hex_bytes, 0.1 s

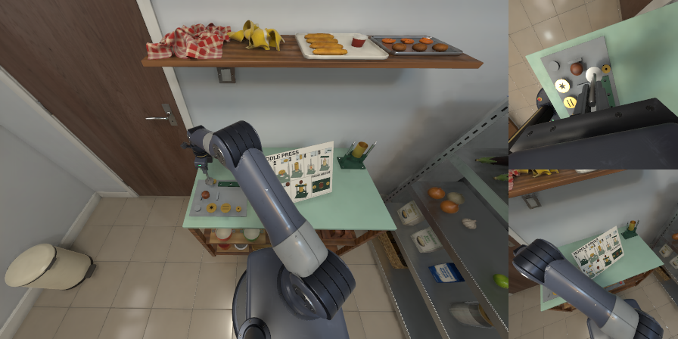R -244 669 524, -9 100 0, 1 0 100, 11. Base. Head 0 52. Camera 848, 0 79 62, 100 0 0

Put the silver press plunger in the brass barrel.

73D7A0751800800800FFF800800800800800
